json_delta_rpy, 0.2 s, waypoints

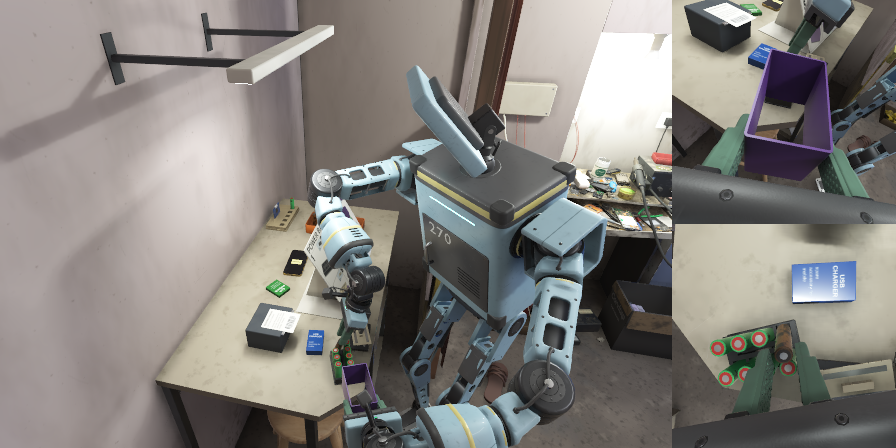R 451 -19 93, 29 -10 -95, -36 -93 -1, 23. L 530 207 143, -27 -82 -50, -95 32 -1, 59. Base. Camera 833 641 973, -40 -73 -55, -87 49 -1

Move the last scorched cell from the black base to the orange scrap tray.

{"right": {"position": {"x": 3.2, "y": -1.4, "z": -12.0}, "rotation": {"roll": 0.0, "pitch": -0.1, "yaw": 0.0}}, "left": {"position": {"x": 0.0, "y": 0.2, "z": 0.6}, "rotation": {"roll": -0.1, "pitch": 0.0, "yaw": 0.0}, "grip": 0.45}}
